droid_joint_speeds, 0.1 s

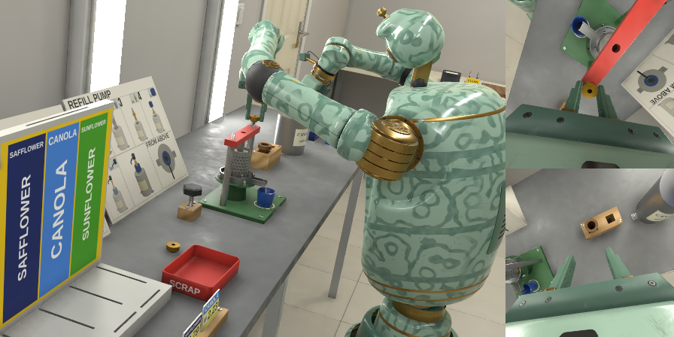R joints 124 65 -93 124 -130 103 29, 515 -288 213, 42 -2 -91, -5 -100 0, 56. L joints 116 -3 -83 63 -127 126 143, 544 -55 222, 0 0 -100, 87 49 -1, 27. Torso joints 210. Base. Camera -173 1468 639, 40 -86 -32, -88 -46 15

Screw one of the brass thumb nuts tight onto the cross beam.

[0.00, 0.00, 0.00, 0.00, 0.00, 0.00, 0.00, 0.49, -0.07, 0.04, 0.01, 0.11, -0.03, -0.04, 0.08, 0.84, 0.000, 0.000, 0.000, 0.00]
